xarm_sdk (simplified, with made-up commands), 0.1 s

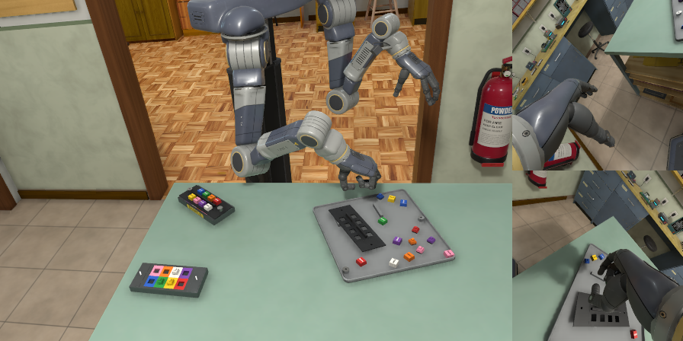R 440 -216 63, -1 0 -100, 66 75 -1, 10, tips 18 29 106, 18 65 108, 6 43 74, -10 40 66, -22 39 60. L 371 201 138, 0 0 -100, -100 0 0, 96, tips 15 12 123, 21 -106 124, 4 -106 125, -13 -107 122, -28 -104 102. Base. Camera 940 -1014 775, -62 56 -55, 72 68 -12
right.set_servo_cartesian([439.7, -215.6, 63.3, -179.6, -0.1, 138.5])
right.set_gripper_position(86)
right.move_thumb(17.6, 29.2, 106.4)
right.move_index(17.7, 64.8, 107.7)
right.move_middle(6.1, 43.1, 73.7)
right.move_ring(-9.8, 40.2, 65.9)
right.move_little(-21.6, 39.1, 59.7)
left.set_servo_cartesian([370.6, 200.6, 137.8, 179.9, 0.2, -90.0])
left.set_gripper_position(850)
left.move_thumb(15.1, 12.0, 123.1)
left.move_index(21.1, -105.7, 124.2)
left.move_middle(4.0, -106.2, 125.3)
left.move_ring(-12.5, -106.9, 121.5)
left.move_little(-28.1, -104.4, 102.2)
base.move(0.0, 0.0, 0.0)

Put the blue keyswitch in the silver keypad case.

right.set_servo_cartesian([460.5, -168.8, 48.6, -180.1, 0.0, 149.0])
right.set_gripper_position(89)
right.move_index(17.7, 64.6, 107.6)
right.move_middle(6.0, 43.2, 74.0)
right.move_ring(-9.9, 40.2, 65.0)
right.move_little(-21.4, 39.0, 59.7)
left.set_servo_cartesian([370.6, 200.5, 137.7, 180.0, 0.1, -90.0])
base.move(0.0, 0.1, 0.0)
